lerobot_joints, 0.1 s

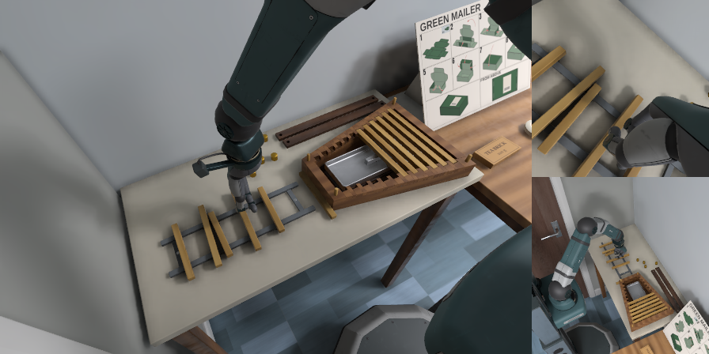R joints -28 48 99 30 35, 482 259 54, -56 10 -82, 82 -9 -57, 0, tips 34 61 108, 20 42 64, 5 41 113. Torso joints 686. Base. Camera 142 357 594, 58 -25 -78, -49 -87 -9
{"j1.pos": -27.9, "j2.pos": 48.1, "j3.pos": 99.3, "j4.pos": 29.6, "j5.pos": 35.3, "grip.pos": 0, "thumb_x.pos": 33.7, "thumb_y.pos": 61.5, "thumb_z.pos": 107.7, "index_x.pos": 20.4, "index_y.pos": 42.1, "index_z.pos": 63.8, "middle_x.pos": 5.0, "middle_y.pos": 41.2, "middle_z.pos": 113.3, "t1.pos": 686.0, "forward.pos": 0.0, "left.pos": 0.0, "turn_left.pos": 0.0}

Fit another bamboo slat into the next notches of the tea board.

{"j1.pos": -28.8, "j2.pos": 48.9, "j3.pos": 98.2, "j4.pos": 29.8, "j5.pos": 36.3, "grip.pos": 0, "thumb_x.pos": 34.0, "thumb_y.pos": 62.0, "thumb_z.pos": 107.6, "index_x.pos": 20.3, "index_y.pos": 41.5, "index_z.pos": 63.6, "middle_x.pos": 5.0, "middle_y.pos": 41.1, "middle_z.pos": 113.3, "t1.pos": 686.0, "forward.pos": 0.0, "left.pos": 0.0, "turn_left.pos": 0.0}
